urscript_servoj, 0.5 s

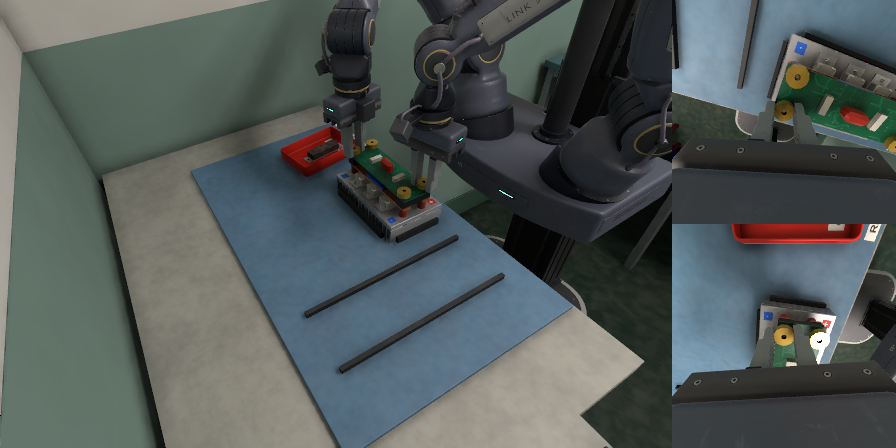R joints 7 29 29 105 -37 62 -61, 432 -139 109, 0 0 -100, -98 -21 0, 22. L joints -42 32 -13 106 -14 54 52, 391 30 108, 0 0 -100, 22 -98 0, 22. Torso joints 453. Base. Camera 804 458 551, -34 -65 -68, -85 52 -6
servoj([0.1189, 0.5020, 0.5055, 1.8321, -0.6463, 1.0887, -1.0622]) # right
rq_move(204) # right
servoj([-0.7249, 0.5518, -0.2185, 1.8489, -0.2361, 0.9417, 0.9036]) # left
rq_move(204) # left
set_torso([0.453])
set_base([0.000, 0.000, 0.0000])

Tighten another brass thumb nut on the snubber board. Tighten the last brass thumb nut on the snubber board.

servoj([-0.0611, 0.4688, 0.2715, 1.8314, -0.5367, 1.0362, -0.0404]) # right
rq_move(255) # right
servoj([-0.5177, 0.5408, 0.0461, 1.8491, -0.3883, 0.9765, -0.0825]) # left
rq_move(255) # left
set_base([0.000, 0.000, 0.0003])
